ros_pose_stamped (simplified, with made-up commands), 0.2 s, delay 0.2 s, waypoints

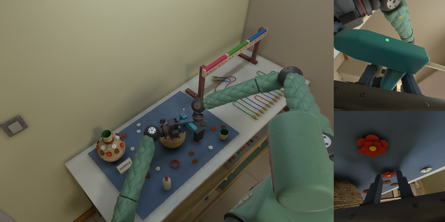R 626 -261 810, -44 50 -74, -75 -66 -1, 31. L 624 -203 1015, -44 -90 0, 3 -2 100, 48. Base. Camera 53 427 2083, 51 -42 -75, -67 -74 -4
right_pose: {position: {x: 0.6261, y: -0.2608, z: 0.8101}, orientation: {x: -0.851, y: 0.384, z: 0.325, w: 0.150}}
right_gripper: {position: 0.0307}
left_pose: {position: {x: 0.6235, y: -0.2027, z: 1.0153}, orientation: {x: 0.691, y: -0.149, z: -0.173, w: 0.685}}
left_gripper: {position: 0.0476}
base: {forward: 0.0000, left: 0.0000, turn_left: 0.000}

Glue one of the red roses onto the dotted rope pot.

right_pose: {position: {x: 0.6267, y: -0.2628, z: 0.8425}, orientation: {x: -0.858, y: 0.363, z: 0.280, w: 0.231}}
right_gripper: {position: 0.0297}
left_pose: {position: {x: 0.6227, y: -0.2024, z: 1.0217}, orientation: {x: 0.691, y: -0.151, z: -0.170, w: 0.686}}
left_gripper: {position: 0.0448}
base: {forward: 0.0000, left: -0.0001, turn_left: -0.001}
